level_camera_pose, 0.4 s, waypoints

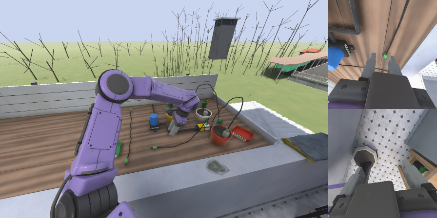R 553 175 -102, 0 100 0, 75 0 -66, 94. L 45 441 453, -37 93 -5, 14 0 -99, 32. Base. Head 41 33. Camera 549, 0 54 84, 100 0 0
R638544224500600500575500434094 L511610363463593495514500401032 B500500500 E500500

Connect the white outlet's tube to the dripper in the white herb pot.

L494624355436577491513500401032 E499500
